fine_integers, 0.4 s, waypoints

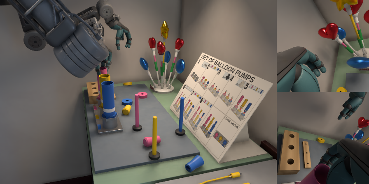R 328 118 963, -1 2 -100, 56 83 1, 38, tips 15 19 124, 24 72 125, 6 72 125, -11 43 56. L 477 350 1014, 0 -1 -100, -81 -58 1, 56, tips 15 -11 125, 23 -82 126, 6 -83 125, -10 -40 66. Base. Camera 209 -912 1285, 25 89 -38, 96 -27 -1
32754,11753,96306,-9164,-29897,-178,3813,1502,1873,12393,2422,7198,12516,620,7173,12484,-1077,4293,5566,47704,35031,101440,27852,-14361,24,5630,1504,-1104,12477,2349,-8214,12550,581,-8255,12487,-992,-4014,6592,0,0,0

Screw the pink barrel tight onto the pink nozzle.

32947,11699,96306,-20985,-23246,-347,2393,1712,3732,12019,2286,6161,12302,594,6326,12218,-1080,4296,5558,47696,34971,101517,27863,-14364,21,5747,1495,-1112,12478,2349,-8198,12549,579,-8295,12485,-989,-4009,6543,60,-11,0
